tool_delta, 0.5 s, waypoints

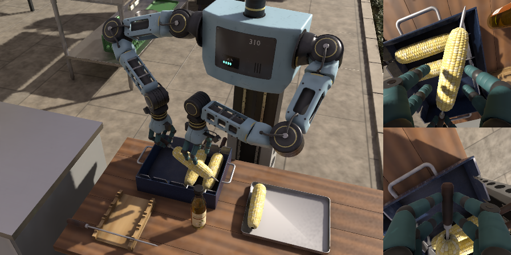R -119 944 1067, 4 99 10, 71 -10 70, 11, tips 18 -13 130, 19 15 130, -19 15 131, -19 -13 131. L 14 904 947, 0 100 0, -60 0 -80, 52, tips 19 34 131, 19 -34 131, -19 -34 131, -19 34 131. Base. Camera 1068, 0 64 77, 100 1 0

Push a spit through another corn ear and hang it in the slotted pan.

R502584507471482564489t500523488i500459470m500459469r500540470 L581491518501500547499t500499500i500500501m500500501r500500500 B500500500
